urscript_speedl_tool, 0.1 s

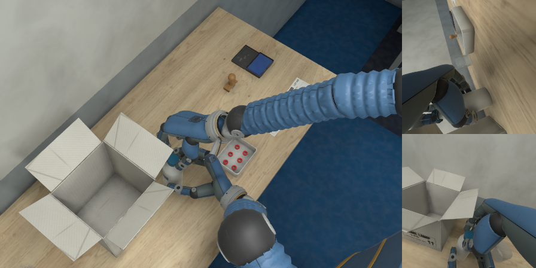R -39 1127 518, -19 96 -22, -76 0 65, 25, tips 27 50 197, 41 99 199, 11 101 199, -18 69 90. L -36 1252 519, -94 31 12, -13 0 -99, 60, tips 26 -31 198, 36 -117 200, 7 -117 200, -22 -115 194. Camera 1329, 3 88 47, 100 -4 0

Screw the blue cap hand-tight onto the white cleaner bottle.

speedl(in_tool([0.000, 0.000, 0.000, 0.00, 0.00, 0.00]), a=5) # right
rq_move(239) # right
set_thumb([0.000, 0.000, 0.000]) # right
set_index([0.000, 0.000, 0.000]) # right
set_middle([0.000, 0.000, 0.000]) # right
set_ring([0.000, 0.000, 0.000]) # right
speedl(in_tool([0.000, 0.000, 0.000, 0.00, 0.00, 0.00]), a=5) # left
rq_move(180) # left
set_thumb([0.000, 0.000, 0.000]) # left
set_index([0.000, 0.000, 0.000]) # left
set_middle([0.000, 0.000, 0.000]) # left
set_ring([0.000, 0.000, 0.000]) # left
